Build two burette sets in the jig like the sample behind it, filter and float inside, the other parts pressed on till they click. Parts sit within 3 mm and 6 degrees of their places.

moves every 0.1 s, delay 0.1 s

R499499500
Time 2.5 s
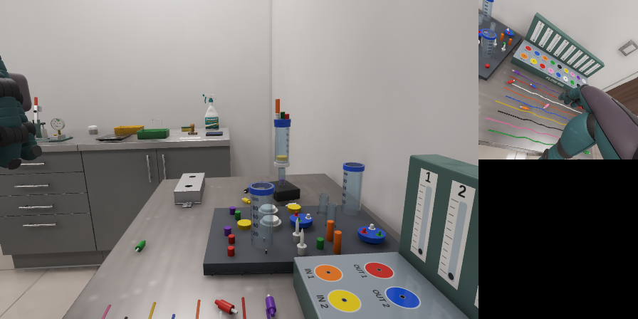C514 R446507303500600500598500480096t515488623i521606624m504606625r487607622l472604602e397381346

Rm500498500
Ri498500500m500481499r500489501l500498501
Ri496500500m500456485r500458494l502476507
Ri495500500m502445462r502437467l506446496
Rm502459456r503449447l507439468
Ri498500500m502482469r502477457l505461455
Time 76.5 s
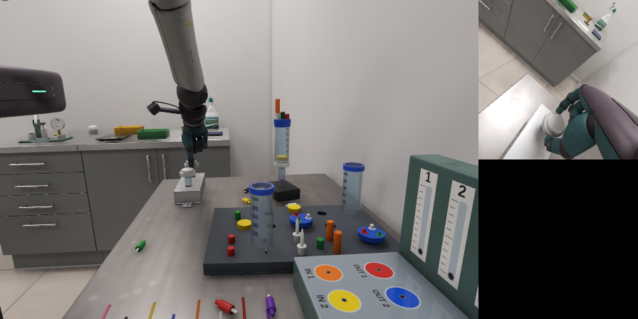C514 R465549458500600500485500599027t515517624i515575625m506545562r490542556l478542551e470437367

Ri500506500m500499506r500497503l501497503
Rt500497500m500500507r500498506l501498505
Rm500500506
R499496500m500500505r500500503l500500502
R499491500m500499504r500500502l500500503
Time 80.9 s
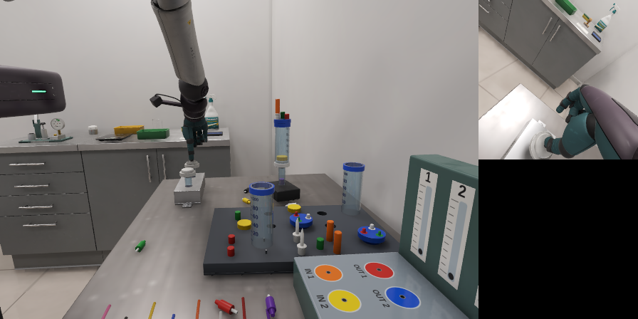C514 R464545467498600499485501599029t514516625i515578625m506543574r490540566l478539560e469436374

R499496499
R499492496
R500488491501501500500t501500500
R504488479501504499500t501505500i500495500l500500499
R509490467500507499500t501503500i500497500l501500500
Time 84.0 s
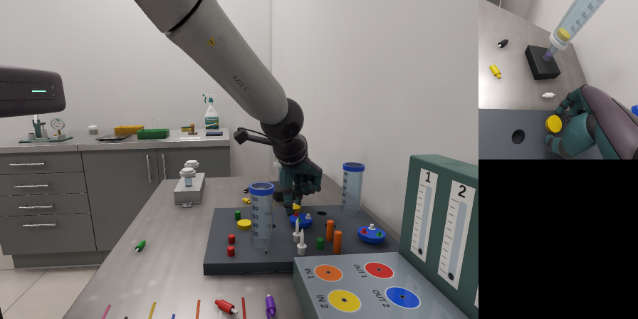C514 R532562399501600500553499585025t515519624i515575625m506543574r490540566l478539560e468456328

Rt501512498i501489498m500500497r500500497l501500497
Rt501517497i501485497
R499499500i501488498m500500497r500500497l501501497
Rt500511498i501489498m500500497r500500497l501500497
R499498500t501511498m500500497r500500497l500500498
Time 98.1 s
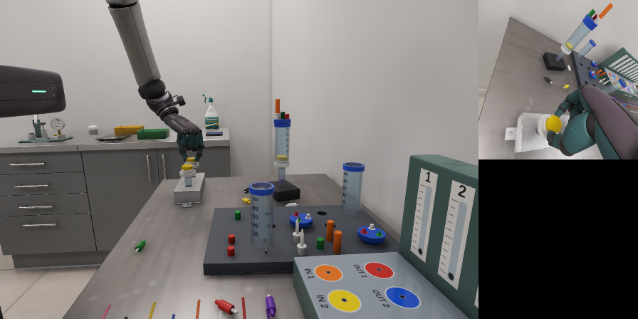C514 R465545458502600498589498455016t515525624i516567625m507545563r490543555l478542550e431419423

Rt500496499i500505500
Ri500503500m500500501
Rt501497500i500502500m500499505r500499502l500499501
Ri500502501m500498507r500498506l500498505
R499495499t500499501m500499508r500498504l500499504
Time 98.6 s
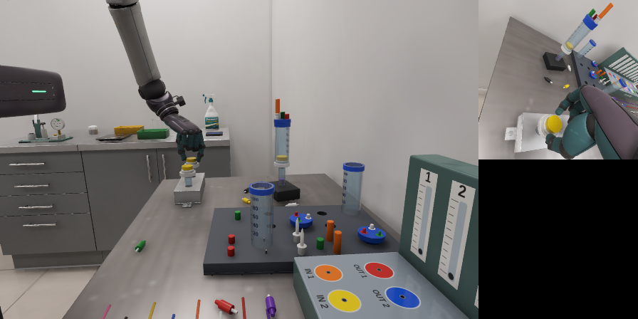C514 R465545458502600498589498455023t515520624i516572625m507544566r490543557l478541551e431419423

R499487499m500500506r500498507l501499506
R502480496t500492501i500509500r500499505
R506475491500499500500t500492500m500500502l501499504
R514477481500498500500r500500502
R523483469500497500500
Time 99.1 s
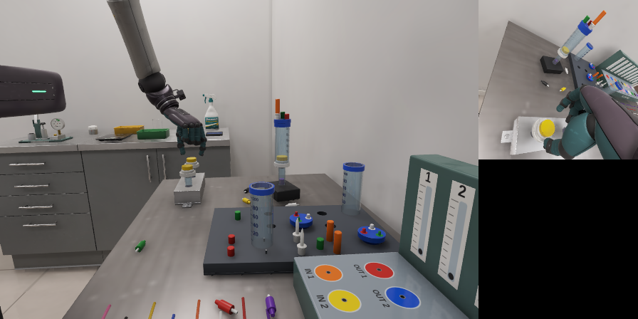C514 R466539457502600498590498456034t515513625i515581626m507543574r490540565l479539559e431415420

R532492458501496500500r500500501e509484478
R539499451501495500500
R542504446500495500500
R543507445500495500500
R543510444500495500500
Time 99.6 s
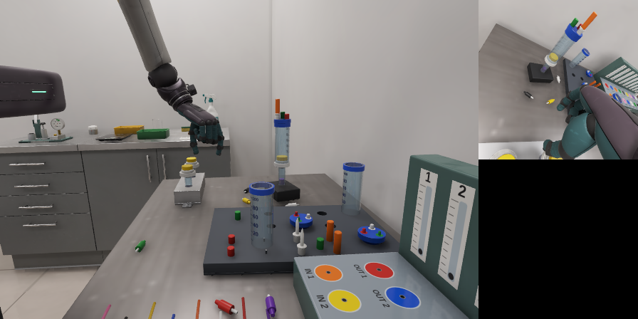C514 R481538440502600499592498461036t515512624i515582626m507543574r490540566l479539559e435409411

R543511444500495500500
R543512444500495499500
R543512444501495499500e520508483
R542513444501495499500
R543513445501495500500
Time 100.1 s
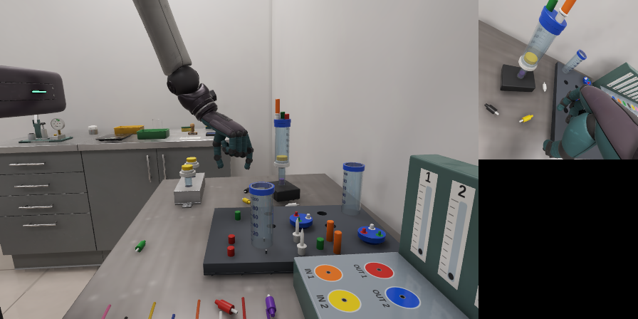C514 R499543418502600499595498468036t515512624i515582626m507543574r490540566l479539559e444410403

R543513445500495500500
R543514445500496500500
R542514445500496499500
R541515445500495500500
R539515449500495500500
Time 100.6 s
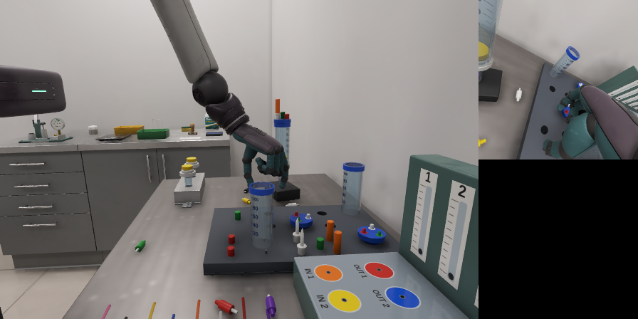C514 R516548399502600500596498473036t515512624i515582626m507543574r490540566l479539559e454416393

R535516454500496499500
R528517463501497499500
R520520473501498499500
R512521483
R505521491500499500500
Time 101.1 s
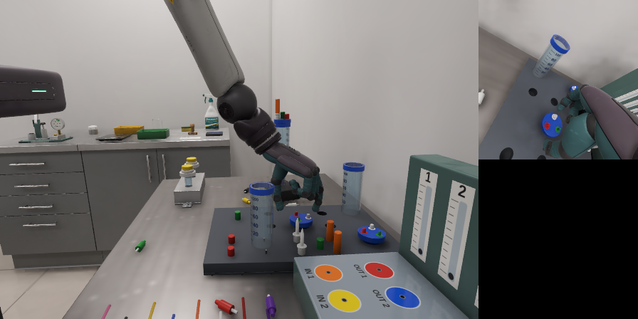C514 R530556382502600500598498479036t515512624i515582626m507543574r490540566l479539559e464424379

R501516496
hold
hold
hold
hold
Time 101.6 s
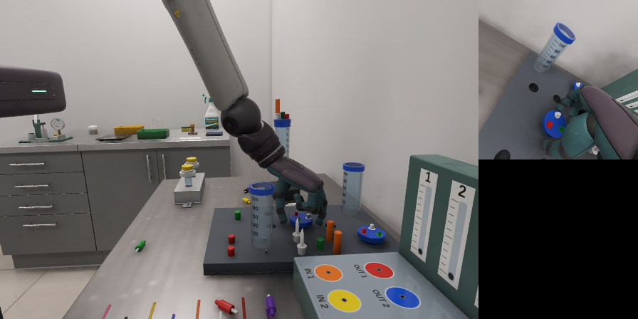C514 R531561380502600500598498480036t515512624i515582626m507543574r490540566l479539559e466430376

hold
Rt500505500i500495500
R500499500t500502500i499498500
Rt500506500i500495500
Rt500499500i500501500
hold
Rt500504500i500494500
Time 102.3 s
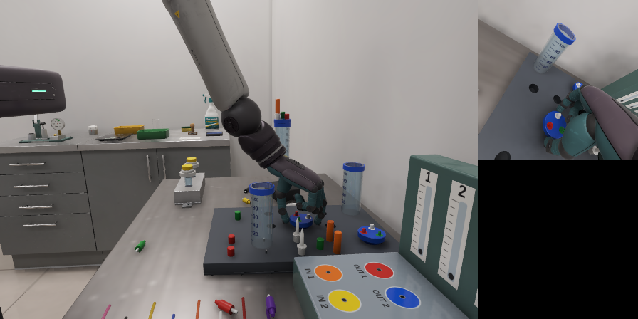C514 R532561381502600500598498480031t515515624i515579626m507543574r490540566l479539559e466430377

Rt500505500i500495500
Ri500494500
Rt500501500
Rt500506499i500492499m500500499r500500499l500500499
Rt501513498i501486497m500500497r500500497l501500498
R498498499t501517497i502484496l501500497
R498492499t501516497m500500497r500500497
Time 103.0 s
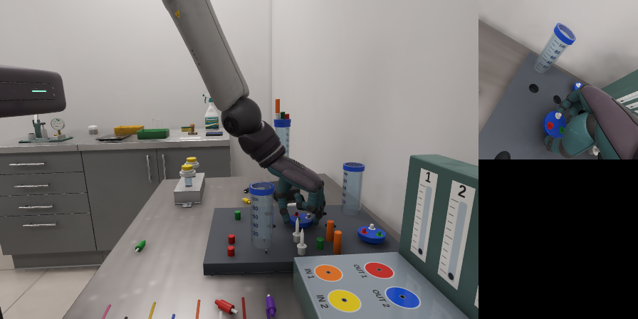C514 R532561381502600500598498480025t515518624i515573625m507543572r490540564l479539558e466430377

R498483499t501518497i502484497m500500497r500500497l501500497
R498470498500499499500m500500497r500500497
R495460496500498500500m500500497r500500497l500500498
R491450491500497500500i502483496m500500497r500501497l500500498
R486445487500497500500
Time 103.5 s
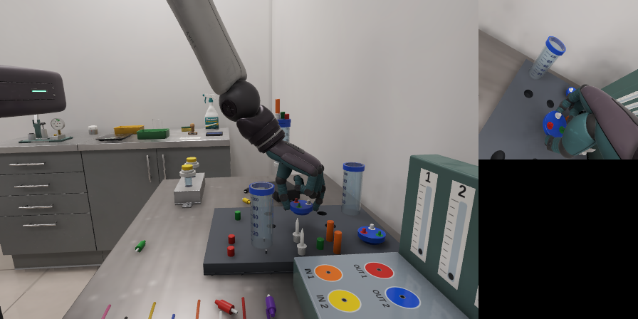C514 R531552380502600500598498481025t515519625i515573626m507543567r490540560l479539554e464423377

R480444480500497500500m500500497r500501498l500501498
R474448474500496500500
R469457470500496500500
R466468467m500501499r499501499l500501499
R468480468500497500500
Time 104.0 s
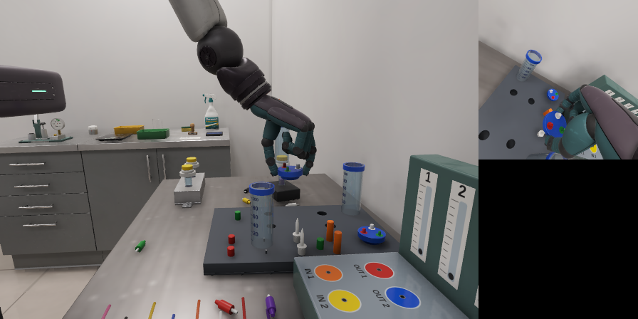C514 R523531371503600500599497486025t515519625i515573625m507544564r490541557l479540552e453404368

R471491472
R478500479500498501500m500501499r500501499l500501499
R485505486
R491505493
R495503496501499500500
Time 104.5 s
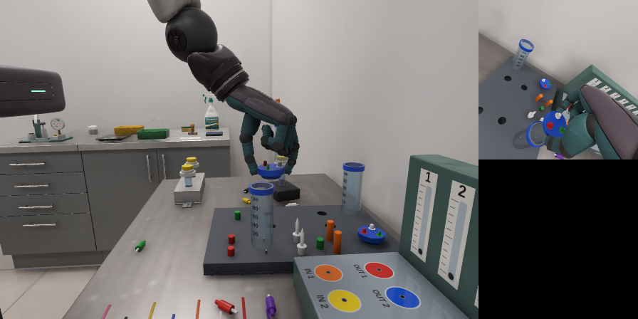C514 R514529362502600500599498488025t515519625i515573625m507545563r490542556l478541551e448398354

hold
hold
hold
hold
R495501505
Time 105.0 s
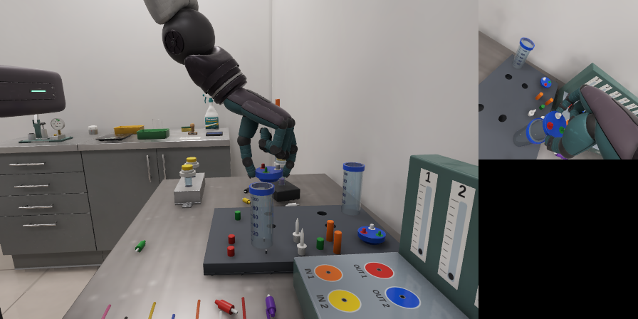C514 R513530361502600501599498489026t515519625i515573625m507545562r490542556l478542551e448398351

R492502510e502501503
R491505512e504503503
R492508510e505506501
R495509505
R497509502
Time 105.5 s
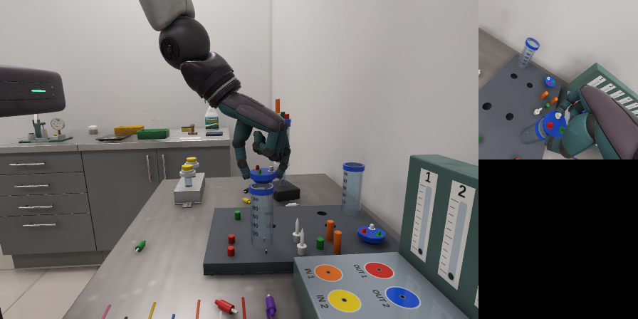C514 R511532365502600501599498489026t515519625i515573625m507545562r490542556l478542551e449399352

R498508500
R499508500
hold
hold
hold
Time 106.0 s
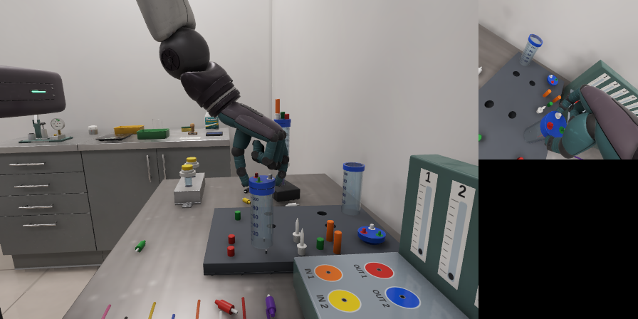C514 R511535365502600501599498489026t515519625i515573625m507545562r490542556l478542551e451402351

hold
Rt501509499i501492499
Rt500499500i500499500
Rt500498500i500502500
Rt500496500i500504500
Rt500493500i500508500m500499503r500499502l500499501
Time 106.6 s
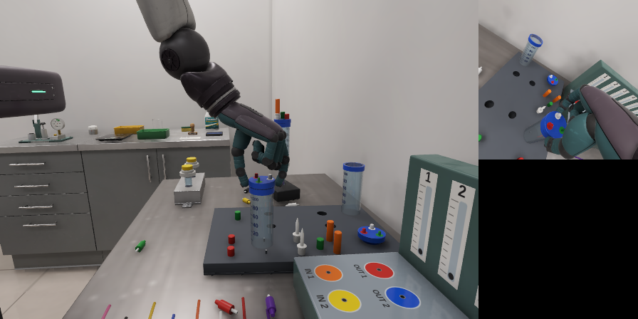C514 R511535365502600501599498489029t515516625i515575626m507545562r490542556l478542551e452402351

Ri500507500m500499506r500497503l501498505
Rt500497500r500498506l500499504
Rm500500506r500499504l501498504
R498496499m500500506r500500503l501499504
R498489499r500500502l501499504
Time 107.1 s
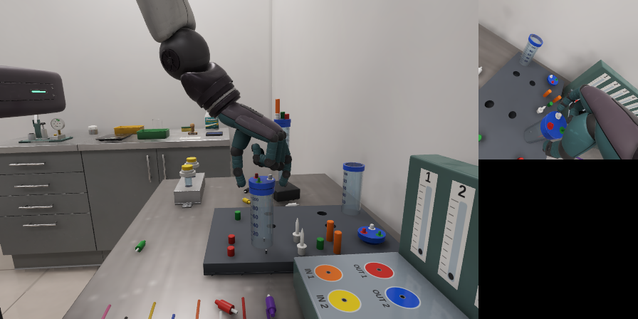C514 R510535365502600501599498489038t515511625i515582626m507544570r490540561l478539556e452402351

R499478499r500500502l500501503
R500465499r500500502l500500502
R502457499m500499501r500500502
R503453499501500501500r500500502
R506456498
